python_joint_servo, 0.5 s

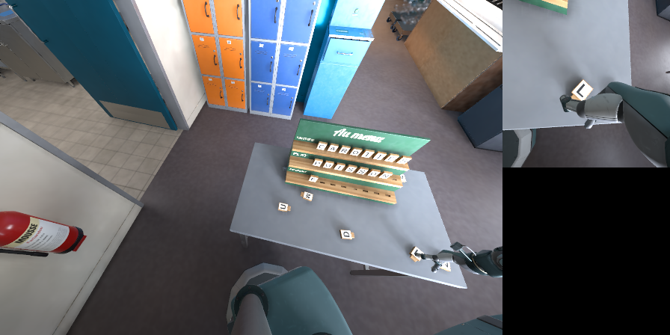R joints -1 62 69 49 -17, 632 14 56, -57 -18 -80, 76 24 -60, 0, tips 68 47 109, 21 42 64, 5 42 112. Torso joints 710. Base. Head 70 58. Camera -36 238 828, 18 50 -84, 94 -34 0
arm.servo_j([-0.017, 1.088, 1.206, 0.848, -0.295])
arm.gripper.move(0.000)
arm.move_thumb(0.068, 0.047, 0.109)
arm.move_index(0.021, 0.042, 0.064)
arm.move_middle(0.005, 0.042, 0.112)
torso.move(0.710)
base.move(0.000, 0.000, 0.000)
head.move(1.220, 1.005)

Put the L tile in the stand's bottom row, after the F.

arm.servo_j([-0.051, 1.254, 0.942, 0.947, -0.252])
arm.move_thumb(0.068, 0.048, 0.109)
arm.move_index(0.020, 0.042, 0.064)
head.move(1.218, 1.005)
